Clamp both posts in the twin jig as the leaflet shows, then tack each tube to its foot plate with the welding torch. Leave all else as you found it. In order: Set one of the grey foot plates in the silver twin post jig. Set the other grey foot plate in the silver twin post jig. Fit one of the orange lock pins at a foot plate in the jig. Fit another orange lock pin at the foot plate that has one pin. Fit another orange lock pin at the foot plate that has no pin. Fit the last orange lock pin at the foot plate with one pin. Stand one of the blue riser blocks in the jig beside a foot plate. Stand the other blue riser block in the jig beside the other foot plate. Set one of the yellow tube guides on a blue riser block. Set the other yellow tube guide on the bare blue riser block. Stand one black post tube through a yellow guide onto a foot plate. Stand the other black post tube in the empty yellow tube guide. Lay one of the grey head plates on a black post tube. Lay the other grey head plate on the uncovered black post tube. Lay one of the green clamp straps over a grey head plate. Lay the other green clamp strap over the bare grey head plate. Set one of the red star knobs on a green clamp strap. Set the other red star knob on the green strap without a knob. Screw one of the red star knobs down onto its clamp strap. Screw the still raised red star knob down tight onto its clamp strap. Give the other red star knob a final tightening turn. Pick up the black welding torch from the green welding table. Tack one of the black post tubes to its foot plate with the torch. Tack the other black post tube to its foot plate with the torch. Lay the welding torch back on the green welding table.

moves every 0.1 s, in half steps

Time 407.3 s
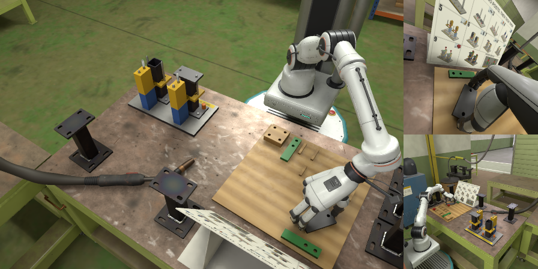C549 R579736366499600499403499475098t521505676i534624678m509625678r486561579l469559572e605659481

R490508503501516502500
R491508504501516502500
R489508505501516502500
R489508505501516502500t503515501i499496500m499496500
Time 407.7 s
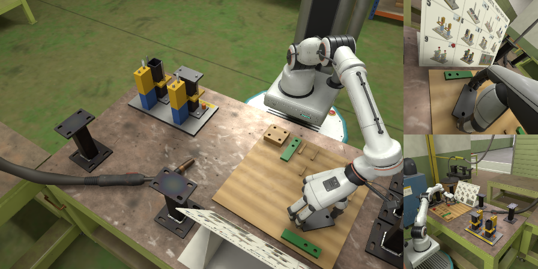C549 R577736366499600499401499486099t521504676i534624678m509625678r486561579l469559572e605662479

R489508505501518502500
R489508505501518502500t502514501
R490508503501516502500t503516501m500496500
R490508503501516502500t503517500
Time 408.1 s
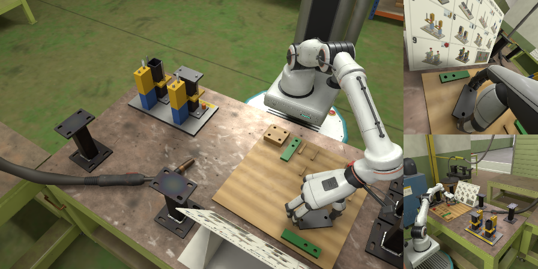C549 R576736366499600499400499496099t521504676i533624678m509624678r486561579l469559572e605666476

R489508505501516502500i500495500
R487508506501516502500
R481508507501514502500
R473508509501512502500
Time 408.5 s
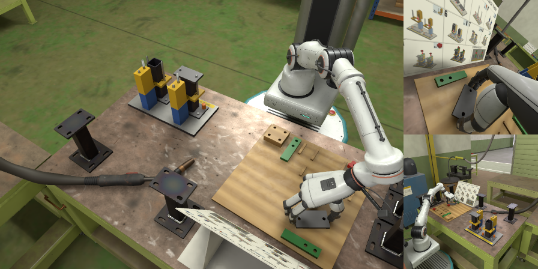C549 R574736367499600499400499507099t521504676i533624678m509624677r486561579l469559572e604670473

R462508510t502515501i499497500m500497500
R456506510t501514501m500498500
R453506514t500513501i499498500m500499500
R454506516501500502500i500498500
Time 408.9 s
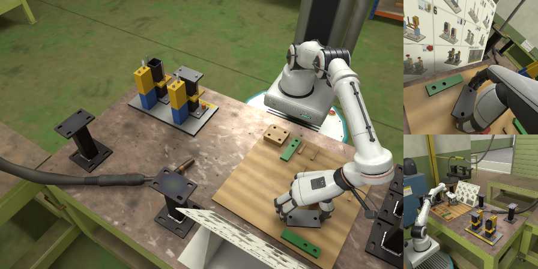C549 R566736368499600499400499510099t523503676i533624678m509624677r486561579l469559572e601669473

R458508518501496502500t499516500i500497500m500498500
R463508520501490502500t499518500m500497500
R467506523501488502500
R470506521501488502500t498516500
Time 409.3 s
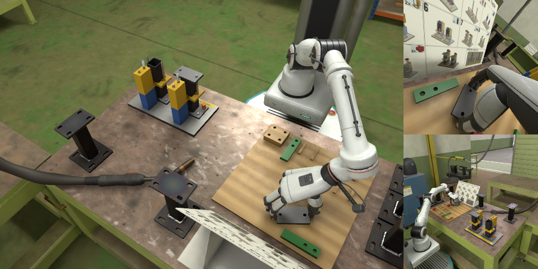C549 R559736371499600499400499504098t523504676i533624678m509624677r486561579l469559572e598663478

R483508515501492502500t498514500m500498500
Rt497513500i500497500m500498500
Rt497512500m500499500
Rt496511500i500498500
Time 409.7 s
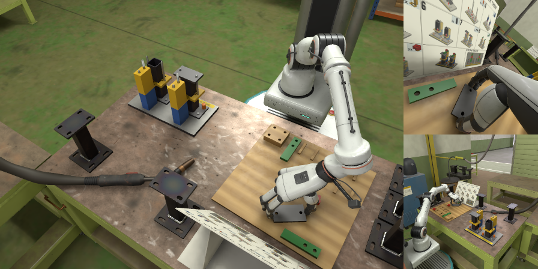C549 R557736372499600499400499500099t523504676i533625678m509624677r486561579l469559572e597660480

R495506507t496509500m500499500r500500501
R486506513501494502500i500498500l501499501
R477506520501488502500r500499502l501499502
R471506523501486502500t496509501m500500501r500499502l501499502
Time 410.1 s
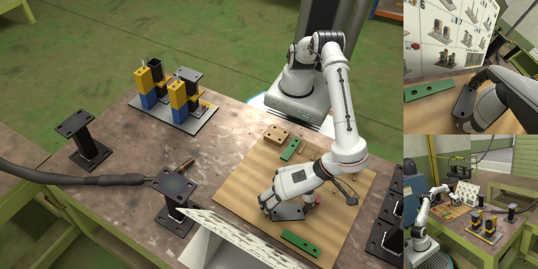C549 R555736374499600499400499496100t523503676i534625678m509625677r486560581l469559573e596657483

R471506523501484502500t497509501i500499501r500499502l501499502
R471506523501484502500t497508501r500500502
R472506525501486502500t496511500i500498500m500499500
R472506525500486500500t497516500i500496500m500497500r499501500
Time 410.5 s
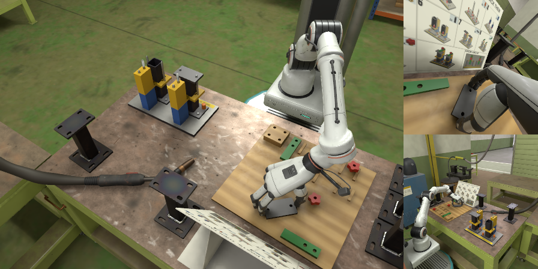C549 R550736378499600499401499485100t522503676i534624679m510625678r486560583l470558575e594652488

R472506525500486500500t497518500i499495500m500496500r499501498l500501498
R471506523501486502500r499501497
R471506523501486502500t498516500r500501497l500501498
R472506525500486500500
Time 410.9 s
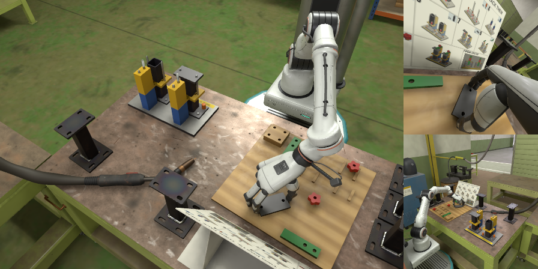C549 R545736381499600499403499475098t521505676i533625678m510625678r485560581l469559573e592647494

R472506525500486500500
R474506524501486502500
R472506525500486500500t499514501l500500499
R470506526500486500500
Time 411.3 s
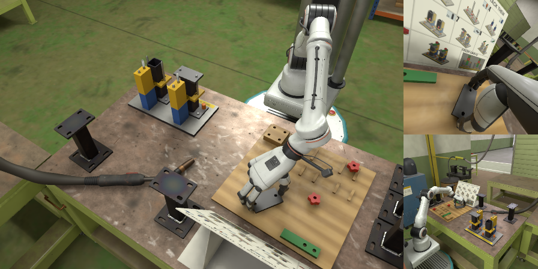C549 R539736385499600499407499464098t521505676i534625678m510625678r486561580l469559573e590644499

R471506523500486500500
R471506523501486502500t498516500m499495500r500501499
R472506525501486502500
R472506525500486500500t497516500
